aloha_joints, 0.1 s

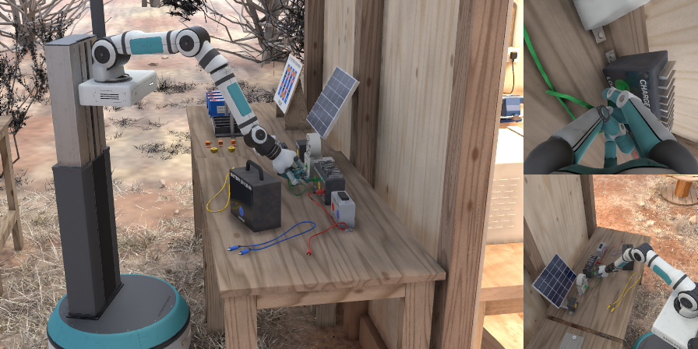R joints 12 74 75 122 25 -73, 812 -75 45, 71 20 -68, 47 -85 23, 30, tips 0 32 90, 2 -9 147, -3 9 147, -16 22 108, 18 6 106. Torso joints 872. Base. Camera 1046 -2422 897, -16 93 -33, 99 16 -1
[0.217, 1.300, 1.315, 2.129, 0.429, -1.270, 0.19, 0.000, 0.032, 0.090, 0.002, -0.009, 0.147, -0.003, 0.009, 0.147, -0.016, 0.022, 0.108, 0.018, 0.006, 0.106, 0.872, 0.000, 0.000, 0.000]

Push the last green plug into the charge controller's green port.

[0.225, 1.294, 1.340, 2.163, 0.451, -1.315, 0.17, 0.000, 0.028, 0.101, 0.011, -0.001, 0.150, 0.006, 0.006, 0.149, -0.016, 0.022, 0.108, 0.023, 0.008, 0.091, 0.872, 0.000, 0.000, 0.000]
